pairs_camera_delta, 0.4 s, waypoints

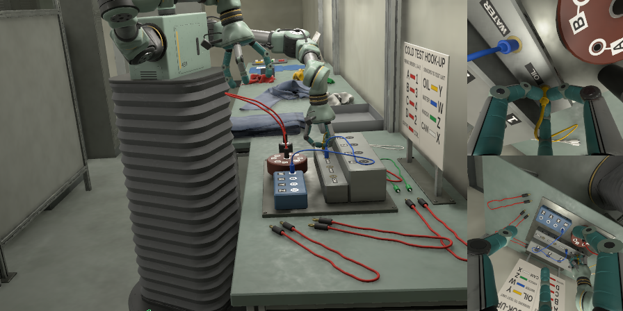R 40 -208 1320, 28 95 13, 17 -18 97, 100, tips 0 -58 147, 50 29 147, -50 29 146. L 300 -28 1638, 15 95 28, -99 12 11, 8, tips 0 11 131, 11 -6 131, -12 -6 132. Base. Camera 561, -8 -95 -29

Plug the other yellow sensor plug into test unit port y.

R: position x=+2 y=+1 z=+0 rotation rx=+0.2 ry=-0.5 rz=+0.4 grip=+1 thumb thumb_x=+0 thumb_y=+0 thumb_z=+0 index index_x=+0 index_y=+0 index_z=+0 middle middle_x=+0 middle_y=+0 middle_z=+0 | L: rotation rx=+0.2 ry=+0.0 rz=+0.2 grip=-1 thumb thumb_x=+0 thumb_y=-17 thumb_z=-13 index index_x=-23 index_y=+13 index_z=-22 middle middle_x=+24 middle_y=+14 middle_z=-23 | base forward=+0 left=+0 turn_left=+0.0
